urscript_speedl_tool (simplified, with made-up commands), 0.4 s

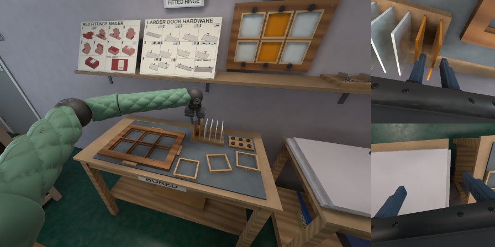R 597 280 276, 0 100 0, -99 0 10, 110. L 60 445 710, 9 94 33, -96 0 26, 28. Base. Head 6 32. Camera 566, 0 54 84, 100 0 0

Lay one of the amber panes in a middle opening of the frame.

right: speedl(in_tool([0.000, 0.000, 0.000, 0.00, 0.00, 0.00]), a=5)
right: rq_move(0)
left: speedl(in_tool([0.000, -0.001, 0.010, -0.01, -0.01, 0.00]), a=5)
left: rq_move(190)
set_base([0.000, 0.000, 0.000])
set_head([0.00, 0.00])
